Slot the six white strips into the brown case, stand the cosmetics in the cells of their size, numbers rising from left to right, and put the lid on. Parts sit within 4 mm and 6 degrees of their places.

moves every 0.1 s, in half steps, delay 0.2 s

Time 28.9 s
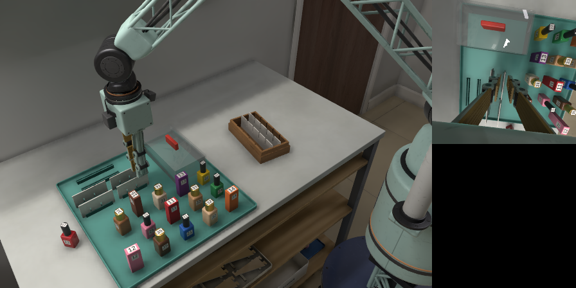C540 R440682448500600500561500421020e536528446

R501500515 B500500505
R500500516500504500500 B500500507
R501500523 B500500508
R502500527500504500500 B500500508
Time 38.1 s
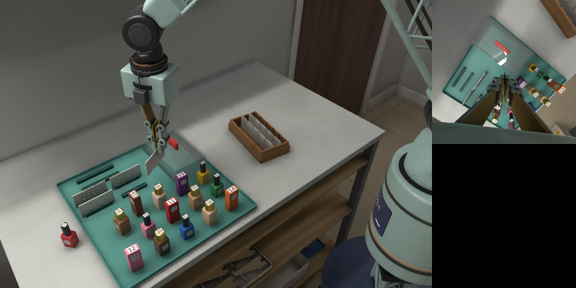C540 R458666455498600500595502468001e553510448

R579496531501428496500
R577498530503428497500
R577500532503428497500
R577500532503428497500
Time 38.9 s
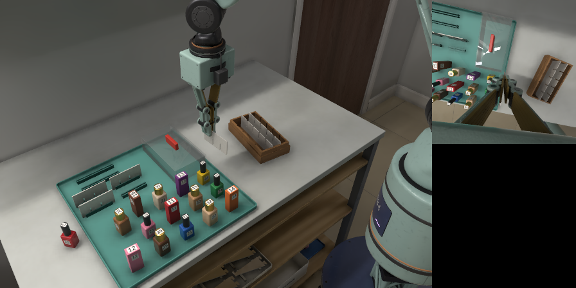C540 R493664469498600499570502571001e577497454

R575506530503430497500
R573508529501432496500
R573510531501432496500
R571514531503432497500
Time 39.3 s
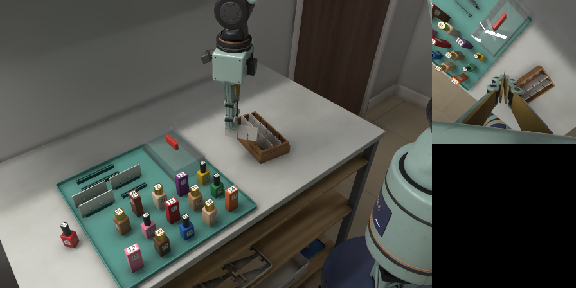C540 R507665475498600500529501596001e587492456

R569522528502434499500
R564534525502440499500
R543540518503460497500
R519536508503482497500
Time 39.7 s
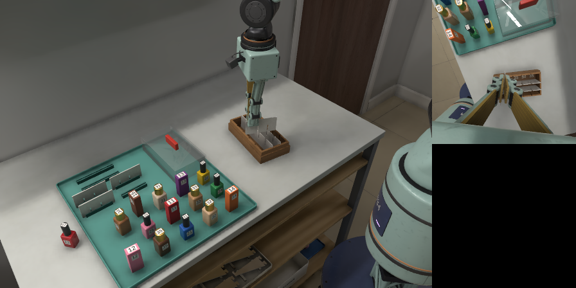C540 R525668482499600499471500596001e594490459

R504524501
R500510500
R500500500500500500500
R500500500
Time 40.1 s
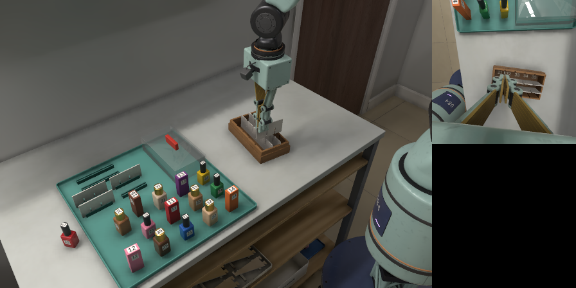C540 R531675485500600500453500588001e591491462

hold
hold
R500512502
R498522501
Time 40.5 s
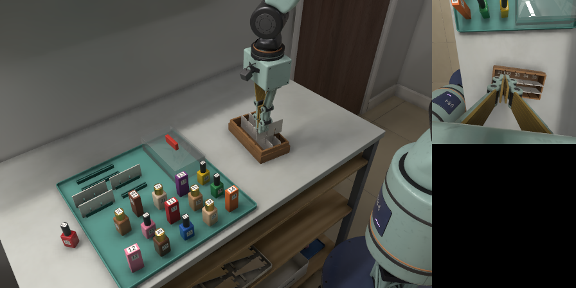C540 R531676485500600500453500588001e591491462

R498518501
R500508500
R500502502
hold
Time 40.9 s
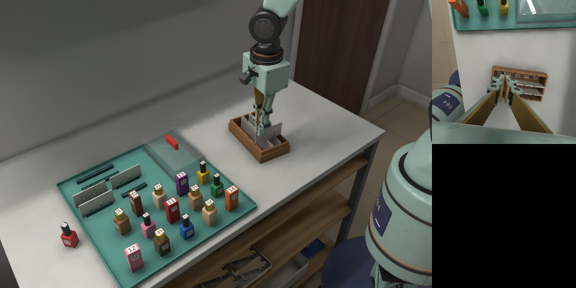C540 R531679485500600500453500588001e587493464

R500500498
R501502496
R500504498
R500506500
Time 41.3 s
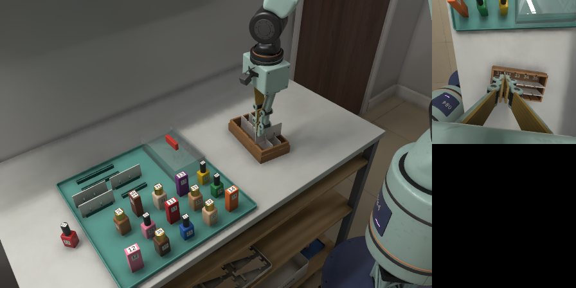C540 R531679485500600500453500588001e587493464

hold
hold
hold
R500512500
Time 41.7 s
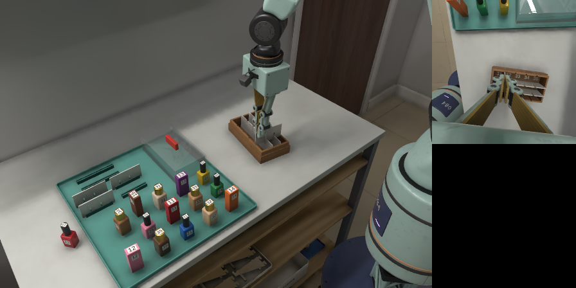C540 R531680485500600500453500588001e586493464

R500522500
R500530500
R502528500
R500526500
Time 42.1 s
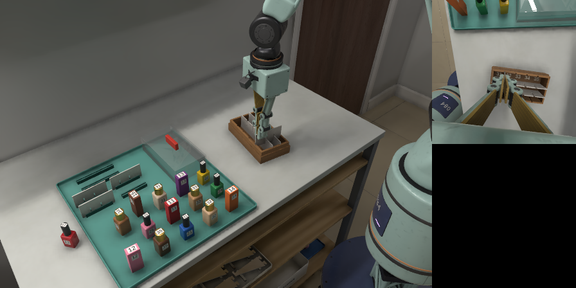C540 R531683485500600500453500588001e584495465

R500522500
R500516500
R500508500
hold
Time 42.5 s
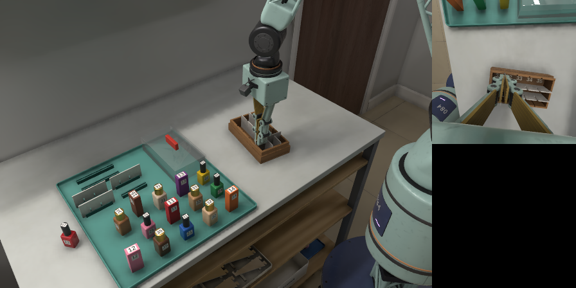C540 R531689485500600500453500588001e579497467

hold
R500502500500500500510
R500502500500500500506
hold
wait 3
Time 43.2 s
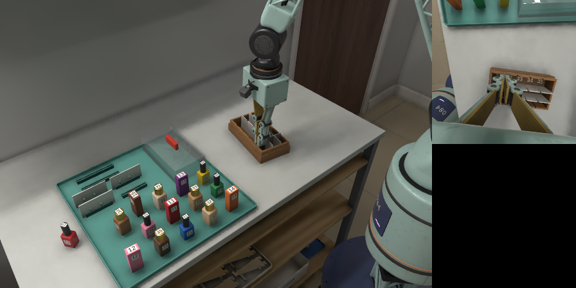C540 R531689485500600500453500588001e578498467

hold
hold
R500494500
R496468499500502500500
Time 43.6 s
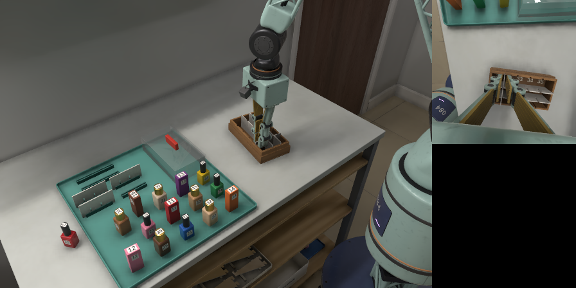C540 R531690485500600500453500588012e578498467

R488442497500510500500
R461436489500532500500
R435444481500556500500
R421458478500568498500
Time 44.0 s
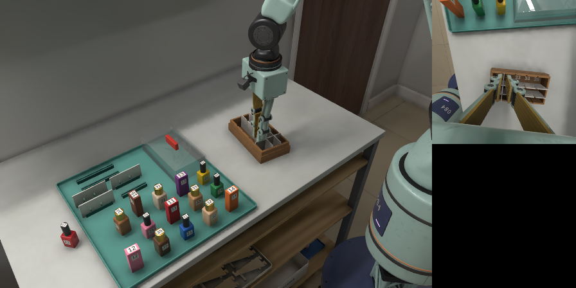C540 R530683485500600500456500590012e583495465

R421474478498570500500
R419488477498570501508
R419494477500570502500
R417498477500570502500
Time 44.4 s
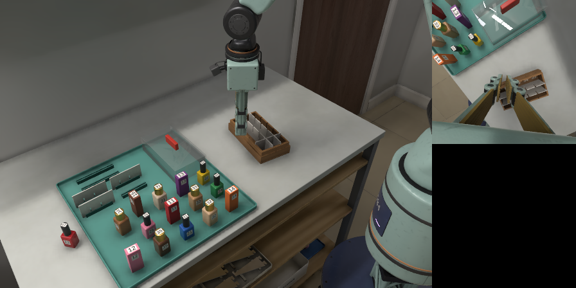C540 R514673480501600501502499600012e582495460

R417502477500570502500
R417500477499570504500
R417502477499572504500
R419502477499572504500
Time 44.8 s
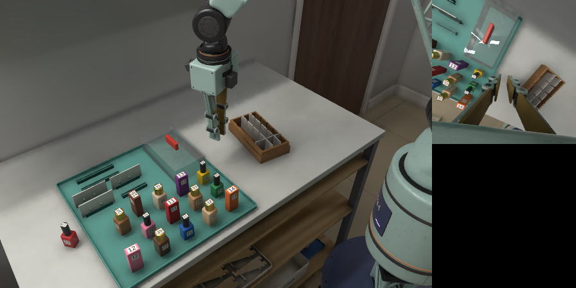C540 R494672474502600501559498581020e572499457

R418502475499572504500
R415502476499572504500
R413502476499572504500
R415504476499574504500
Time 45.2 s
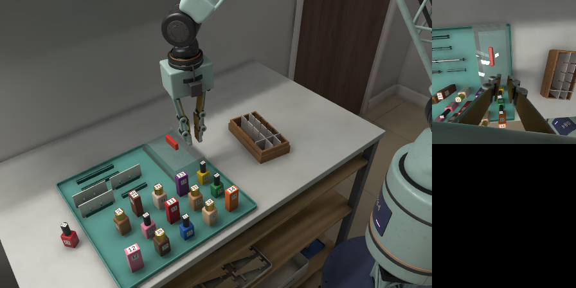C540 R476672469502600500593498537020e561506455

R415504476501574504500
R413506476501572504500
R416510474499572504500
R417514477499574504500
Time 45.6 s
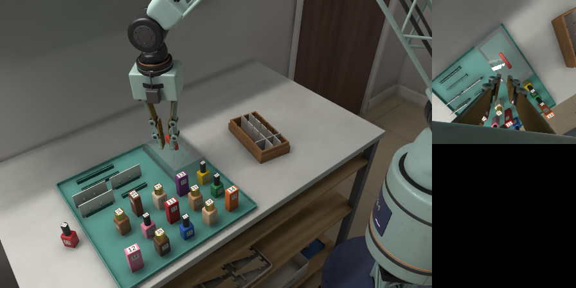C540 R457673463502600500598498481020e549514453

R415522476501574504500
R419530477501568504500
R446536485499546504500
R477534495499522504500
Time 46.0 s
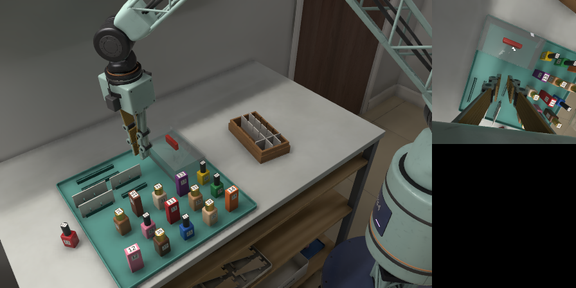C540 R441675458502600500577499436020e537524450

R492522498
R498510500
R502502500
hold
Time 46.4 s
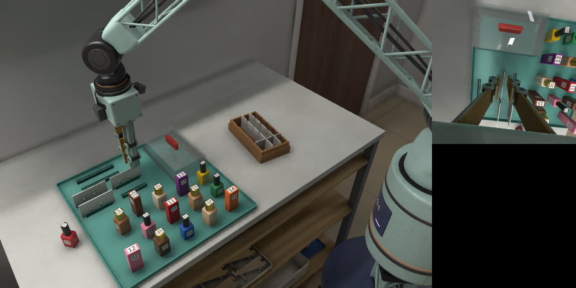C540 R433682456502600500561499420020e530531449

R500500500500500502500
hold
R500502500
R502522500
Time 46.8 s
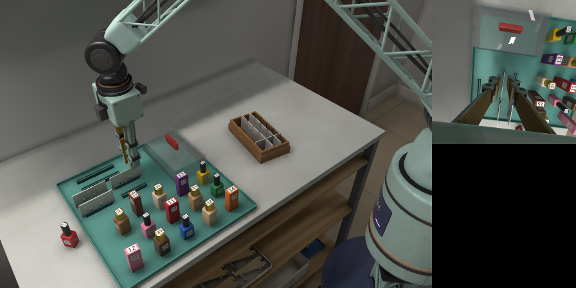C540 R433682456500600500561500421020e530531449

R502542500
R500540500
R500518500500500500480
R502504500
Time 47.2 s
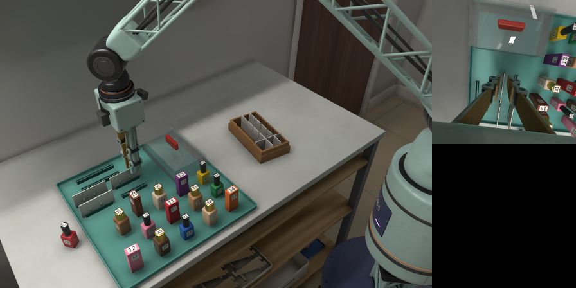C540 R434688456500600500561500421020e529533449

hold
R500500500
hold
hold
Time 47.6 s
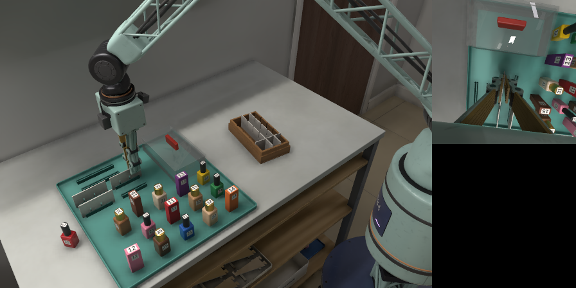C540 R434689456500600500561500421002e528534450

R500498500
R500478500
R504454501500496500500
R523426507500478500500
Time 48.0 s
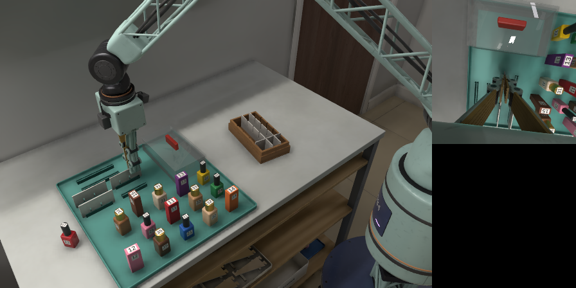C540 R434689456500600500561500421001e528534449

R545410517500460500500
R566420526500444498500
R577446532500432498500
R579468533501426496500
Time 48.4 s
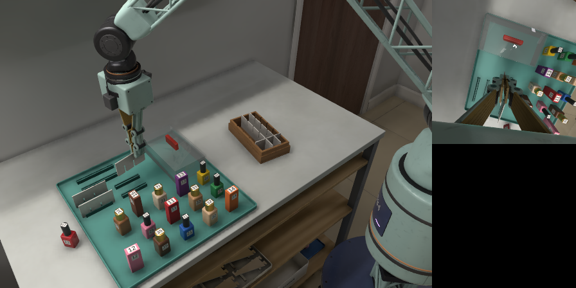C540 R439675458499600500573501432001e537524450

R581476531501426494500
R579486531501428494500
R579492533501428496500
R579494531501428496500
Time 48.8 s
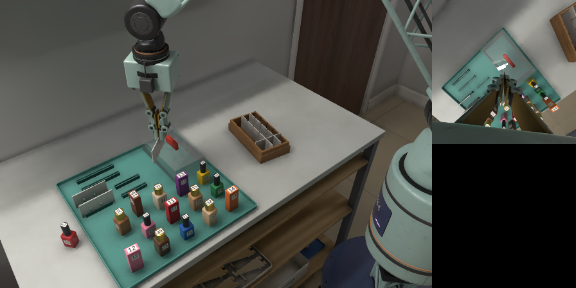C540 R456665465498600500598502480001e552511453

R579496531501430496500
R581500531501428494500
R579500531501428496500
R579502531501428496500
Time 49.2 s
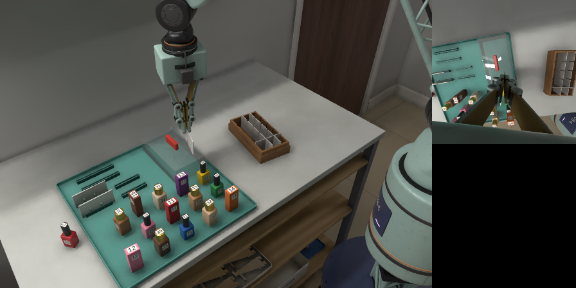C540 R475664473498600500591502541001e564504456

R579500533503428497500
R579502533503430497500
R577502530501430496500
R575506530501430496500
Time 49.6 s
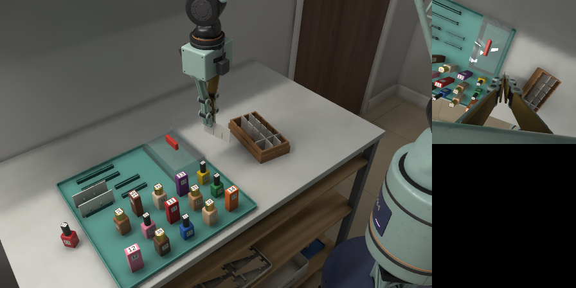C540 R493664480498600500556501583001e575498459

R575508530501430496500
R575510530503432497500
R575512530502432499500
R571522529502434499500
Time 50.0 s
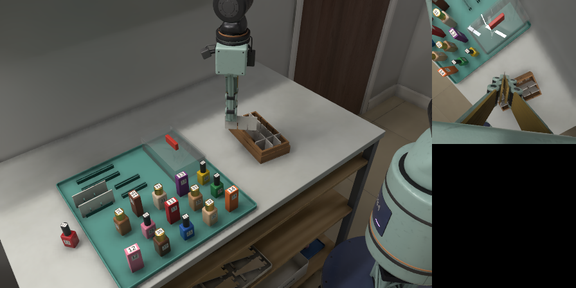C540 R507665485499600499512501599001e585494461

R569532528503438497500
R549540520503454497500
R524536510501478496500
R508526502501494496500
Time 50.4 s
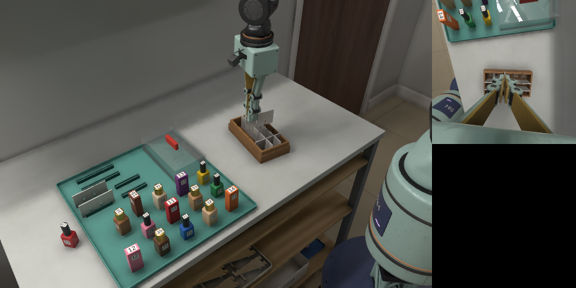C540 R523670492499600499462500593001e591492465

R500512500
R498504500
hold
hold
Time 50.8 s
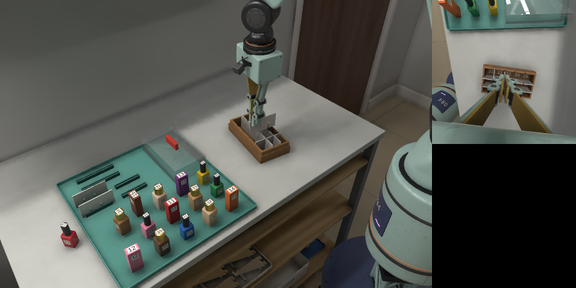C540 R527675493500600500453500588001e588493467

R500500500
R500510500
R500520500
R500518500
R500510500
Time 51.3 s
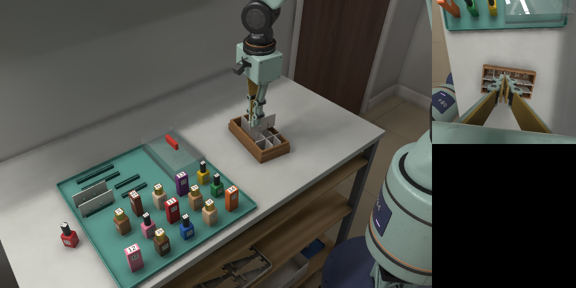C540 R527676493500600500453500588001e587494467

R500502502
hold
R500500498
R501502496
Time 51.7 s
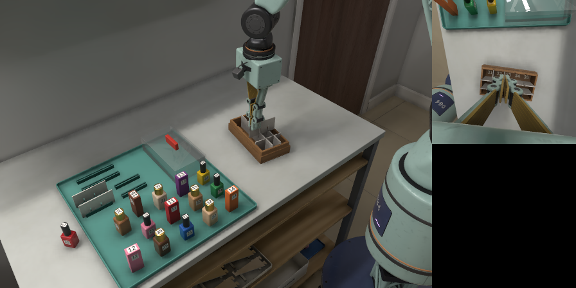C540 R526679493500600500453500588001e584495468

R500504498
R500506500
hold
hold
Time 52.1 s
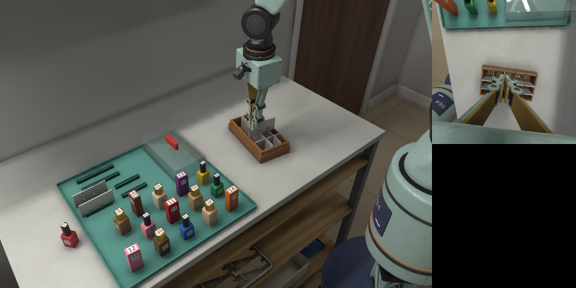C540 R526680493500600500453500588001e584495468

hold
R500512500
R500522500
R500528500
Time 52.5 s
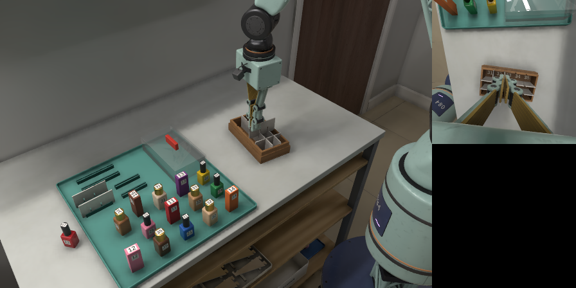C540 R526680493500600500453500588001e584495468

R500528500
R500526500
R500522500
R500516500
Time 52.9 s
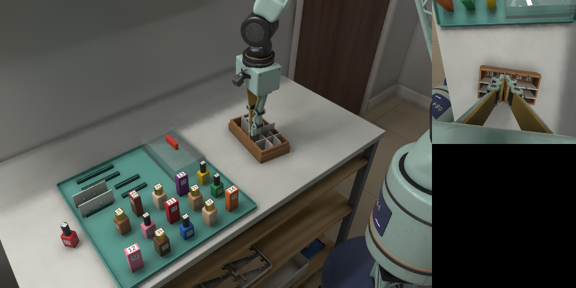C540 R526686493500600500453500588001e579498470

R500510500
hold
hold
R500502500500500500510
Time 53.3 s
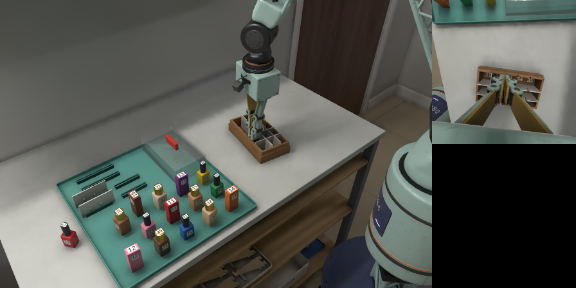C540 R526689493500600500453500588001e576500472

R500502500500500500506
hold
hold
R498484500
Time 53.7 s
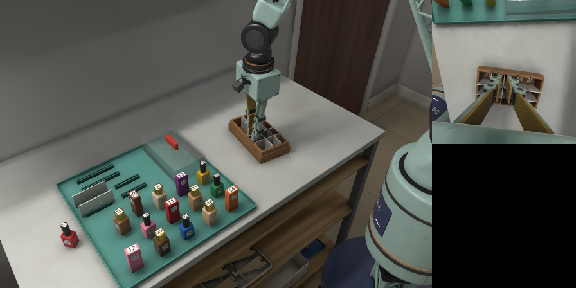C540 R526690493500600500453500588016e576500472

R494456499500504500500
R476438486500520500500
R446440469500542500500
R424452456500558500500
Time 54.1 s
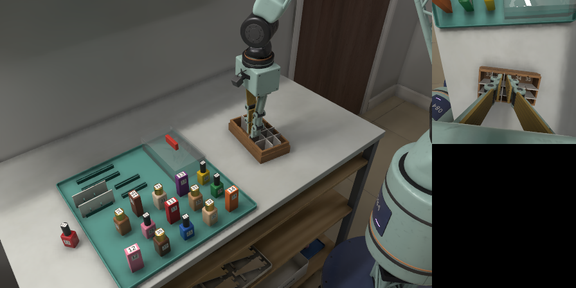C540 R526685493500600500454500589012e579498470

R417468452500564500500
R415480451498566500500
R413490451498566501508
R413494449498566501500
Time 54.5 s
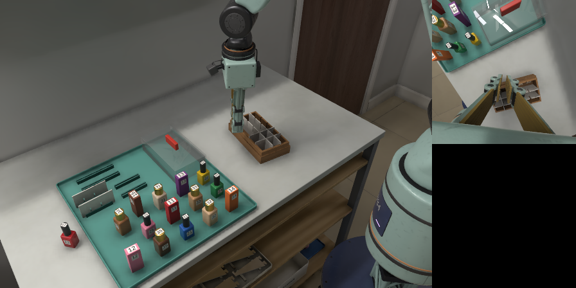C540 R509674483500600501499499600012e580496462

R413498449497566503500
R413502451497568503500
R411500449499568504500
R409502448499570504500
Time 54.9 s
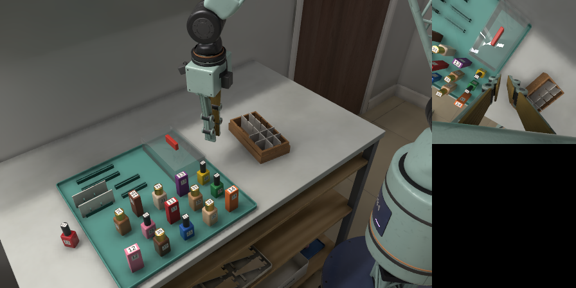C540 R491672472501600501548499588020e570500457

R411502449497570503500
R411502451497568503500
R411502449499568504500
R411502449499568504500
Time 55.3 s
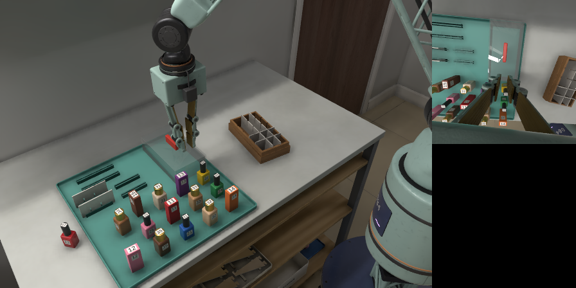C540 R471672461502600501586498551020e558507451

R409504448499568504500
R409504448499570504500
R407504448499572504500
R407508448499572504500
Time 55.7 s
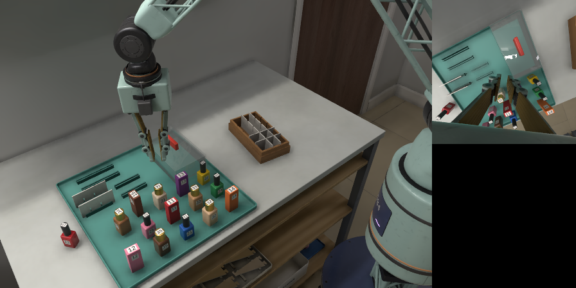C540 R452672450502600501600498500020e546516446

R407512448499570506500
R409516448499570506500
R415524451499566504500
R424534456499556504500
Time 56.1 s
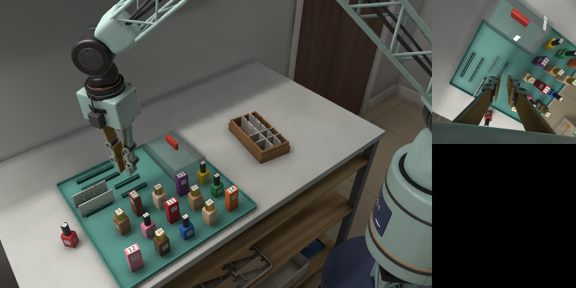C540 R432673438502600500585499448020e534527440

R453538473499536504500
R480534489499516506500
R494522499499504506500
R500510500
